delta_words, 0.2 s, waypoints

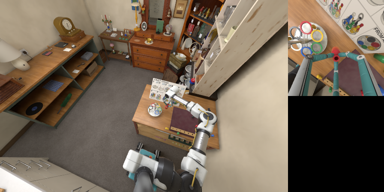R 283 1028 544, -1 100 0, 100 1 -7, 15, tips 0 -13 198, 13 8 199, -11 7 199. Base. Camera 1972, 0 84 55, 100 0 0

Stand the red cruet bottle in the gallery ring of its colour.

R left 5 up 58 away 19 ccw 11 close 3t500519493i474485488m526485488 B500500500
